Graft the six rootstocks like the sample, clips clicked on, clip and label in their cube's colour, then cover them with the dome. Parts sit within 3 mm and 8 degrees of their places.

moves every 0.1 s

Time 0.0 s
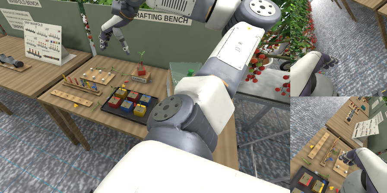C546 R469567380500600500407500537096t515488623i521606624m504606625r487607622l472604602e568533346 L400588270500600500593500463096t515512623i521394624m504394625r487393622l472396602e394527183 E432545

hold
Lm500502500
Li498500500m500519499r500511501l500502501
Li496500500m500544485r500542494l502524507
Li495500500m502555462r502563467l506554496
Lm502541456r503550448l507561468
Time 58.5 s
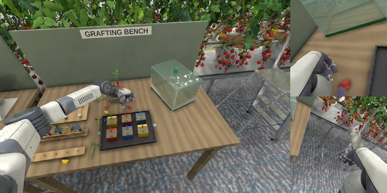C546 R647567278500600500526500597096t515488623i521606624m504606625r487607622l472604602e624533175 L474659390515598490438502421020t517477606i517428608m506457574r490460566l479460563e406598310 E515545

L503479498514497523500l500501497
L503494499517496526500
L503502500517496524500
L502504501514497519500
L502505500511498514500
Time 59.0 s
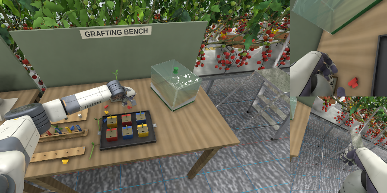C546 R646567278500600500526500597096t515488623i521606624m504606625r487607622l472604602e624533175 L474657390481597513442500418020t517477606i517428608m506457574r490460566l478461560e406595312 E515545

L501504500507498509500
L501503499504499505500
hold
hold
hold
L498507500499502500500t500499500i500502499
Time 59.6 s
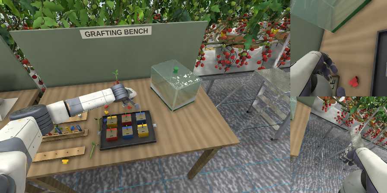C546 R647567278500600500526500597096t515488623i521606624m504606625r487607622l472604602e624533175 L474658391473594519444500417020t517477606i517428608m506457574r490460566l478461560e408597313 E515545

L497515499499504500500t500496499i500504498m500500498r500500498l501500498
L497522498499504500500t500499500i500501500m501500500r500500499l501500500
L498523499t500497499i500502499m500500499r500499498l500500499
L499521499500501500500t500501501i500499501m500500501r500500501l500500501
L500518500t500499500i500502500r499500500l500499500
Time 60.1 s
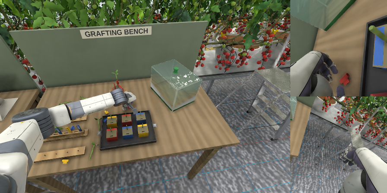C546 R647567278500600500526500597096t515488623i521606624m504606625r487607622l472604602e624533175 L473666390473595519440499420016t517474606i517431607m506457573r490460565l479461559e409599311 E515545

L500513500t500502501i500499501m500500501r500500501l500500501
L500510500t500498499i500502499l500500499
Lt501500500i500500501r500500501l500501500
Li500500501
L500502499t500501500l500500501
hold
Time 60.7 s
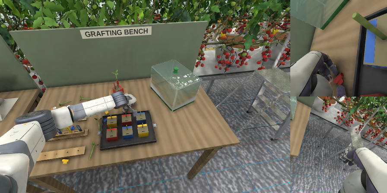C545 R647567278500600500526500597096t515488623i521606624m504606625r487607622l472604602e624533176 L473670391474594520440500420016t517475606i517432607m506457574r490460566l478461560e410601311 E515545

hold
Lt500496501i500504501
hold
Li500505500
Lt500497499i500505500
Li500505500
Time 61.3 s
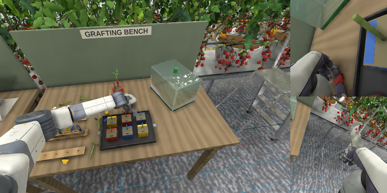C546 R647567278500600500526500597096t515488623i521606624m504606625r487607622l472604602e624533176 L473670390474595520440500420008t517470606i518437607m506457574r490460566l478461560e410601311 E515545

Lt500502500i500504501
Lt500504501i500504501
Lt500503500i500504500
Li500505500
hold
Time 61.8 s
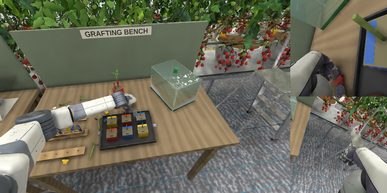C546 R647567278500600500526500597096t515488623i521606624m504606625r487607622l472604602e624533176 L473670390474595520440500420009t517473606i518442607m506457574r490460566l478461560e410601311 E515545

Li500504501
Lt500499500i500500501
Lt500496499i500502499m500500498r500500498l501500498
Lm500500497r500500497
Lt501495498i501503498m500500497l501500497
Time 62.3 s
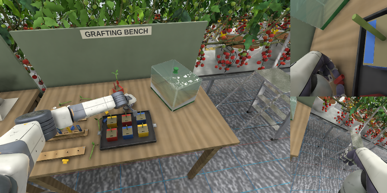C545 R647567278500600500526500597096t515488623i521606624m504606625r487607622l472604602e624533176 L473670390474595520440500420007t517471607i518442607m506457572r490460564l479461558e410601311 E515545

L499502500m500500497r500500497
L499501500t501497498m500500497r500500497l501500497
L500499501m500500497r500500497
L500496501
L500493501m500500497r500499497l500499498
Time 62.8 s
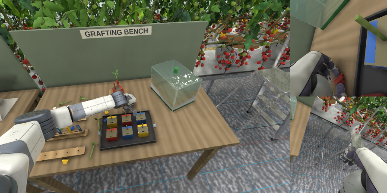C546 R647567278500600500526500597096t515488623i521606624m504606625r487607622l472604602e624533175 L473669390474595519440499420007t518470607i519441607m506457568r490460560l479461555e410601311 E515545

L500488500t499500499i500504499m500499498r500499498
L500485500m500499499r500499499
L500484500m500500501r500499500l500499501
L500486500r500499501l500500501
L500490500m500500502
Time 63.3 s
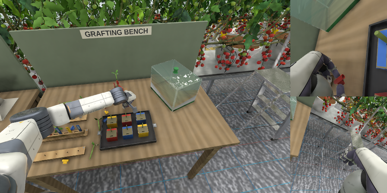C546 R647567278500600500526500597096t515488623i521606624m504606625r487607622l472604602e624533176 L473663390474594519440500420007t517471607i518442608m506456567r490459560l479460554e408598311 E515545

hold
hold
hold
L499492498497500496500e494491501
L499484496493500491500
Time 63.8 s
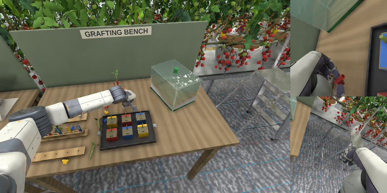C546 R646567278500600500526500597096t515488623i521606624m504606625r487607622l472604602e624533175 L473661390476596517440500420008t517471607i518442608m506456568r490459560l479460554e407597312 E515545

L497477491486500483500
L497476485480500477500
L497474481476500472500
L497473477473500469500
L497474475472499467500t501498499
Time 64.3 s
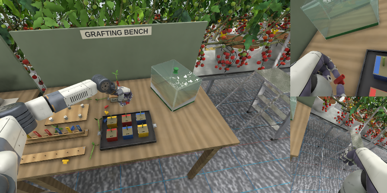C546 R647567278500600500526500597096t515488623i521606624m504606625r487607622l472604602e624533175 L473650382511599487439496421008t517471607i518442608m506456568r490459560l479460554e398591309 E515545

L497475474472499466500
L498479473472499466500t501497498i501504498m500500499r499500499
L498482473472500467500t500497498m500500498l500499499
L499486474473500468500r500499498
L500490476474500469500m500500498r500499498l500499498
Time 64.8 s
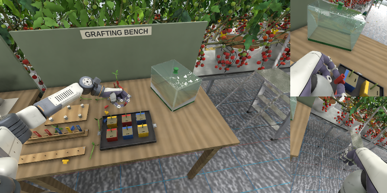C546 R647567278500600500526500597096t515488623i521606624m504606625r487607622l472604602e624533175 L474638366561559447438494422007t518471607i519442608m506456566r490458558l478459553e394596302 E515545

L500498480477500472500
L500506485480500476500
L500513490486500484500
L500515495492500491500i500504499
L500511498t499499498i500503499m500500501r500500501l501501501
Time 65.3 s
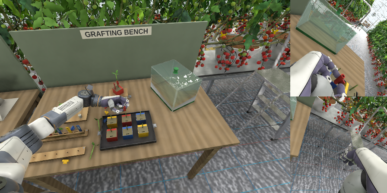C546 R647567278500600500526500597096t515488623i521606624m504606625r487607622l472604602e624533175 L474640360573525437436494423007t518471607i519442608m506456565r490458557l478459552e399607298 E515545

Lm500500502r500500502l501501502
Lr500501502
Lm500500502
hold
L501502499
L501506499501500499500
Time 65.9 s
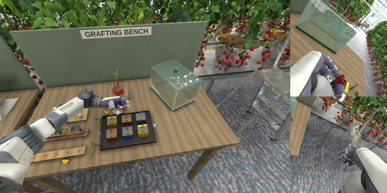C546 R647567278500600500526500597096t515488623i521606624m504606625r487607622l472604602e624533175 L475642360573524436436494424007t517471607i518442608m506456567r490459560l479460554e400607298 E515545

L501509498
L500508499
L500506500
L500505501
L500506500
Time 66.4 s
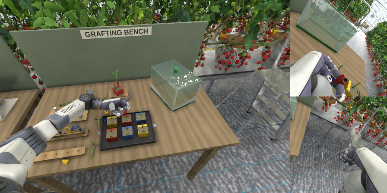C546 R647567278500600500526500597096t515488623i521606624m504606625r487607622l472604602e624533175 L475645360574524437436495424007t517471607i518442608m506456568r490459560l479460554e402609298 E515545

L500506500
L500505500
L500503500
hold
hold
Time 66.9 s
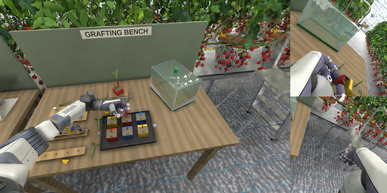C546 R647567278500600500526500597096t515488623i521606624m504606625r487607622l472604602e624533175 L475647360574524437436495424007t517471607i518442608m506456568r490459560l479460554e403610298 E515545

hold
Lt500499499i500502499
Lt500500501i500501500
Lt500502500i500498500
Lt499505500i499495500
Lt500507500i499489499m500500502r500500502l500500501
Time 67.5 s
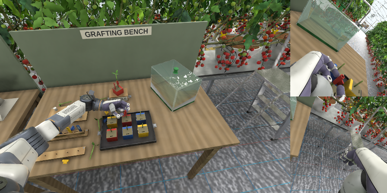C546 R647567278500600500526500597096t515488623i521606624m504606625r487607622l472604602e624533175 L475647360574524437436495424010t517473607i518440608m506456568r490459560l479460554e403610298 E515545

Lt500502500m500501503r500501503l500500502
Li499495500m500500505r500501505l500500503
Lm500500504r500501503
L500497500t500499499m500500503r500500502l500500502
L500493500r500500502e495495502
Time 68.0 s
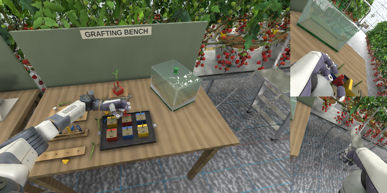C546 R647567278500600500526500597096t515488623i521606624m504606625r487607622l472604602e624533175 L475646360574524437436495424016t517475607i517431608m506457573r490460565l478460558e402610298 E515545

L500489500m500500501l500500501
L500486500
L500488500l500501501
L500493500
hold
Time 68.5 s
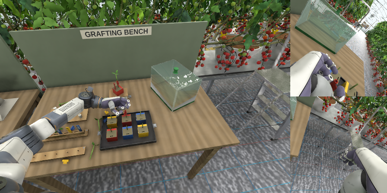C546 R647567278500600500526500597096t515488623i521606624m504606625r487607622l472604602e624533176 L475642360573524437436495424016t517475606i517431608m506457574r490460566l478461559e400607298 E515545

Ll501500501
hold
L499500499
L497498496
L494496492
L493497490
L493500490
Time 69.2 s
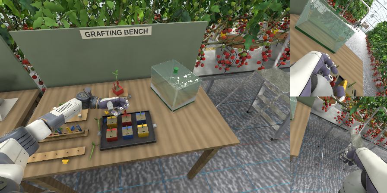C546 R647567278500600500526500597096t515488623i521606624m504606625r487607622l472604602e624533175 L473640357574524437436495423016t517475606i517431608m506457574r490460566l479461560e397607296 E515545

L496505493
L498507497
L500507500
L500507500
L500508500
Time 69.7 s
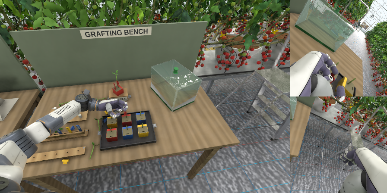C545 R647567278500600500526500597096t515488623i521606624m504606625r487607622l472604602e624533176 L472642356574524437436496423016t517475606i518432607m506457574r490460566l479461560e396607295 E515545

L499509499
L499510499
L499511499
Li498498501
L499509499
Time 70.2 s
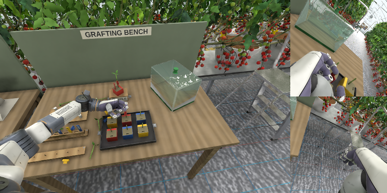C545 R646567278500600500526500597096t515488623i521606624m504606625r487607622l472604602e624533176 L472643357574524437436497423016t517475606i519433607m506457574r490460566l479461560e397608296 E515545

L499502499
L500495500i497498502
L503493504i497498502
L506494509
L507499511i499500499
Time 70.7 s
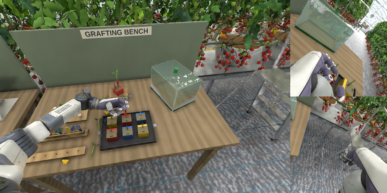C546 R647567278500600500526500597096t515488623i521606624m504606625r487607622l472604602e625533175 L473641357574524437436495423017t517475606i517430609m506457574r490460566l479461560e397607295 E515545

L507503509i500501499
hold
hold
L500500501
hold
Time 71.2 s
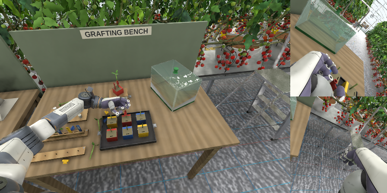C546 R647567278500600500526500597096t515488623i521606624m504606625r487607622l472604602e624533175 L475642360574524437436495424016t517475606i517431608m506457574r490460566l479461560e400608298 E515545

hold
L496492503500501501500
L490483506500502504500e491485506
L484472506500504513500
L480468502500506523500
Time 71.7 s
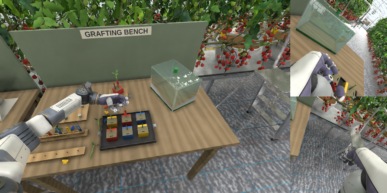C546 R647567278500600500526500597096t515488623i521606624m504606625r487607622l472604602e624533175 L472636361570529435434491425016t517475606i517431608m506457574r490460566l479461560e397603300 E515545

L480468497500508530500
L481473492500508533500
L485481491500508530500
L489486492500507526500
L493491495500506520500
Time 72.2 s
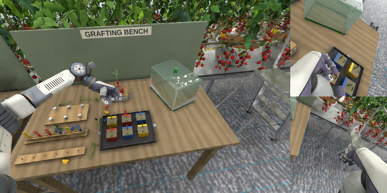C546 R647567278500600500526500597096t515488623i521606624m504606625r487607622l472604602e624533176 L463626358544554428437461433016t517475606i517431608m506457574r490460566l479461560e389585304 E515545

L496494497500504515500
L498497498500502508500
hold
hold
hold
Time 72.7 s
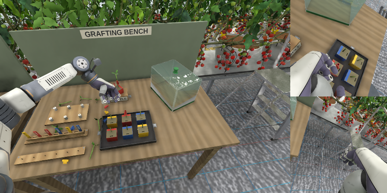C546 R647567278500600500526500597096t515488623i521606624m504606625r487607622l472604602e624533176 L461624357530561427442451435016t517475606i517431608m506457574r490460566l479461560e390582306 E515545

L497498499503498505500t499506500i499494499
L494497498507495510500t498513508i498484510
L487503496512490518500t499518515i498474517
L482514493516486524500t499527516i499473514
L477526491519484528500t499524509
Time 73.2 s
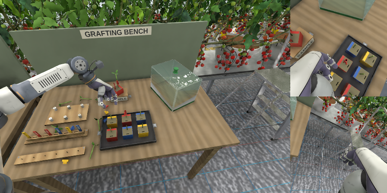C546 R647567278500600500526500597096t515488623i521606624m504606625r487607622l472604602e624533175 L456626356523576439461450423051t515495621i514403624m506457574r490460566l479461560e384578302 E515545

L477533491519484529500t501516502i501492499
L480537493518486526500t500507499e492496491
L486537495515488522500
L492531498510492514500
L497525499505496507500
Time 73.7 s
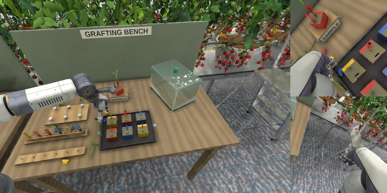C546 R647567278500600500526500597096t515488623i521606624m504606625r487607622l472604602e624533176 L447643354501593464496464407069t515512623i515399625m506457574r490460566l479461560e380577297 E515545

L498515500
hold
hold
hold
L494504499
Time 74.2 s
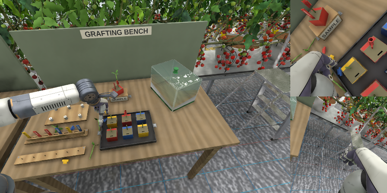C546 R647567278500600500526500597096t515488623i521606624m504606625r487607622l472604602e624533176 L446647354499594466498466406069t515512623i515399625m506457574r490460566l479461560e381578297 E515545

L488510499
L484516499
L486519499500500499500
L491520500
L496519500
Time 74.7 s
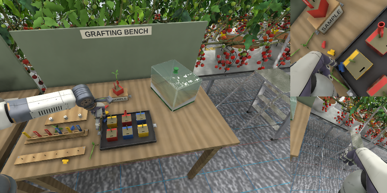C546 R647567278500600500526500597096t515488623i521606624m504606625r487607622l472604602e625533176 L441655354500594466498466406069t515512623i515399625m506457574r490460566l479461560e379579295 E515545

L500515500
L500510500
L501505498
L501502495
L502501491i500494498
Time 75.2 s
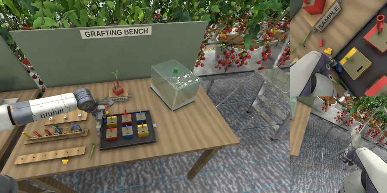C546 R647567278500600500526500597096t515488623i521606624m504606625r487607622l472604602e624533176 L441658353500594466498466406070t515512623i515398625m506457574r490460566l479461560e379580294 E515545

L502501488i500494498
L502501487
L502501486i500497499
L502501486
L502501486i501501501
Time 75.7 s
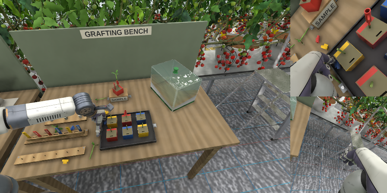C546 R647567278500600500526500597096t515488623i521606624m504606625r487607622l472604602e624533176 L442658346500594466498466406074t515512623i515390622m506457574r490460566l479461560e377579292 E515545

L502501487i501503501
L502501489i501504502
L501501491i500504502
L501500494i500504502
L500498498i500505502
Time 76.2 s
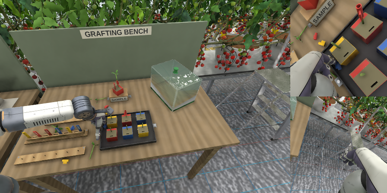C546 R647567278500600500526500597096t515488623i521606624m504606625r487607622l472604602e624533176 L443658342500594466498466406072t515512623i515394623m506457574r490460566l479461560e376578291 E515545

L500494501
L500487503
L500480502i500499500
L500475501
L500475500
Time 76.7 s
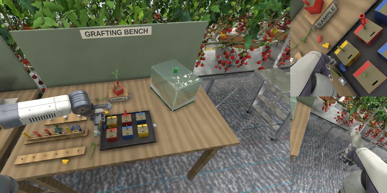C546 R647567278500600500526500597096t515488623i521606624m504606625r487607622l472604602e624533176 L443650343500594466498466406071t515512623i515396624m506457574r490460566l479461560e375576290 E515545

L500483500
hold
L500499500
hold
hold
L501491501503500499500t500489501i500512501
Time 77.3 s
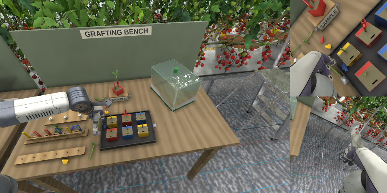C546 R647567278500600500526500597096t515488623i521606624m504606625r487607622l472604602e624533175 L443647342500594466498466406070t515512623i515397624m506457574r490460566l479461560e375575290 E515545

L501485504506500499500
L501492512514500497500t500488500i500512498
L501507518520500495500t500491496i499510489
L502520518521501494500t500489490i500513482
L502526514518501494500t501487483i501511485
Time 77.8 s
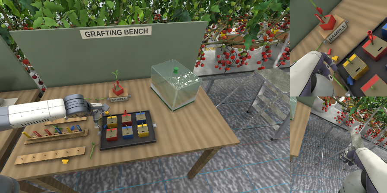C546 R647567278500600500526500597096t515488623i521606624m504606625r487607622l472604602e624533176 L444648350506599491496491400038t515491618i515421611m506457574r490460566l479461560e372574286 E515545

L501526508512501496500t501489486i502508492e501507498
L500521504507500498500t501492492i501503499e502505501
L501511502t500497497i500502500
Lt500498499
L500501500t499497499i500503499m500500498r500500498l500500498
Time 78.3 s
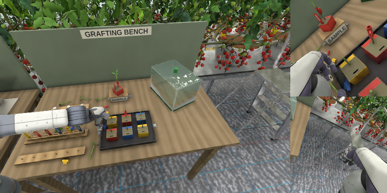C546 R647567278500600500526500597096t515488623i521606624m504606625r487607622l472604602e624533175 L444655352509600499495500400025t516481606i516426608m506457574r490460566l479461560e373576286 E515545

Lt499500500i500501500m500499500r500500499l500501500
Lt500497500i500503499m500500499r500500498l500500499
Lt501499500i500499500m500500501r500500501l500500501
L500501500
L500507500
L499514500
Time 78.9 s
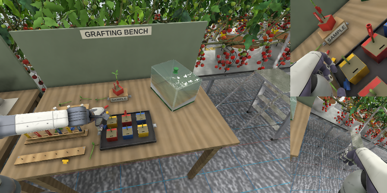C546 R647567278500600500526500597096t515488623i521606624m504606625r487607622l472604602e624533176 L444657352509600499495500400023t517479606i517427607m506456574r490460566l479461560e373576286 E515545

L499519500
L499522500
L500520500
L500517500
L500513500
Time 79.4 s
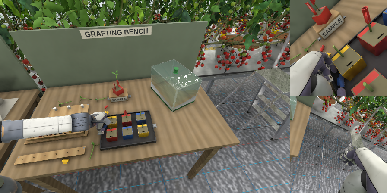C546 R647567278500600500526500597096t515488623i521606624m504606625r487607622l472604602e624533175 L444666352508600499495500400023t517479606i517427607m506456574r490460566l479461560e375581287 E515545

L500509500
L500505500
L499504500500500501500
Lt499500501
hold
